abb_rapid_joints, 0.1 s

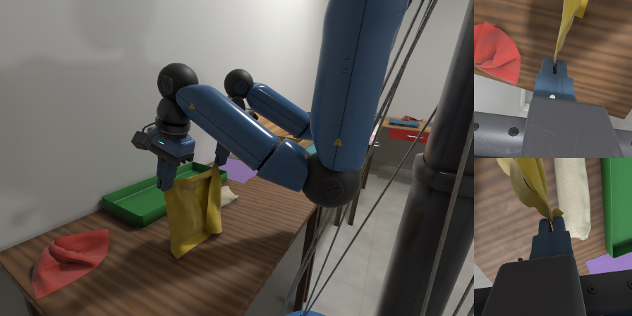R joints -46 10 109 -11 -110 -44, 403 68 215, 23 -1 -97, 97 -7 23, 3. L joints 13 -7 129 3 -109 -101, 403 279 216, 23 0 -97, -97 0 -23, 2. Torso joints 777. Base. Camera -2 626 456, 50 -80 -32, -84 -54 4
T_ROB_R: MoveAbsJ [-46.4,9.7,109.5,-10.6,-109.6,-44.1], vmax, fine, tool0;
T_ROB_R: g_MoveTo 2.8;
T_ROB_L: MoveAbsJ [13.0,-7.3,129.5,3.0,-109.3,-101.4], vmax, fine, tool0;
T_ROB_L: g_MoveTo 2.5;
Set_torso [776.9];
Set_base [0.0,0.0,0.0];

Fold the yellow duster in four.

T_ROB_R: MoveAbsJ [-46.6,10.2,111.8,-12.1,-110.9,-46.3], vmax, fine, tool0;
T_ROB_R: g_MoveTo 3.3;
T_ROB_L: MoveAbsJ [13.0,-7.0,132.2,3.2,-109.8,-101.2], vmax, fine, tool0;
Set_base [0.0,0.1,0.0];
